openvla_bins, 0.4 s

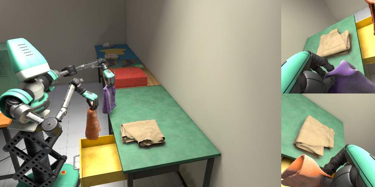R -331 96 1553, 2 90 43, 100 -1 -1, 6, tips 14 30 124, 21 50 126, 5 52 128, -13 48 122, -27 49 109. L -269 -65 1883, 5 93 38, -64 -26 72, 0, tips 22 -46 121, 30 -59 126, 5 -52 124, -12 -50 122, -27 -52 109. Base. Camera 1841, 1 -90 -43

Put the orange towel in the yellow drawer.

128 128 128 128 128 128 0 128 128 128 128 128 128 128 128 128 128 128 128 128 128 128 128 128 128 128 128 128 0 128 128 128 128 128 128 128 128 128 128 128 128 128 128 128 124 115 128
